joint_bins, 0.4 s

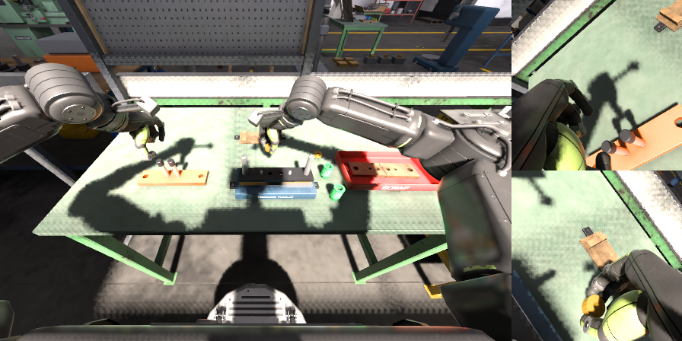R joints 90 31 -79 103 65 -75 48, 517 -39 91, 0 0 -100, 91 42 0, 20, tips 15 28 124, 21 63 126, 4 64 126, -13 57 122, -28 59 110. L joints 96 67 -78 122 71 -83 55, 459 269 131, 0 0 -100, -100 -2 0, 31, tips 16 -16 107, 16 -79 108, 6 -43 74, -10 -41 66, -22 -39 60. Torso joints 324. Base. Head 0 48. Camera 101 2 441, 67 0 -74, 0 -100 0

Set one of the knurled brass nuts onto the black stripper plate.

130 134 130 170 140 131 123 15 128 128 128 128 128 128 128 128 128 128 128 128 128 128 128 129 128 128 127 129 127 128 81 128 128 128 128 128 128 128 128 128 128 128 128 128 128 128 126 128 128 128 128 128
